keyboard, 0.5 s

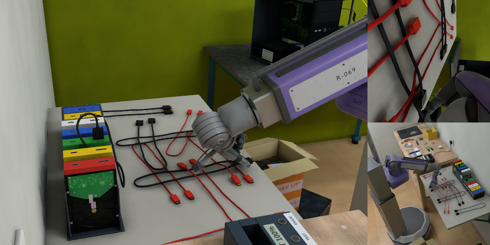R 169 572 971, 70 70 15, -24 4 97, 3, tips 15 32 121, 16 67 123, 7 32 71, -8 28 65, -17 31 57. Base. Camera 604, 1 43 90, 100 -2 0

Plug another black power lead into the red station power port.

> r11 w1 x3 thumb 0 3 -1 index 1 -2 0 middle 0 1 2 little 0 0 1
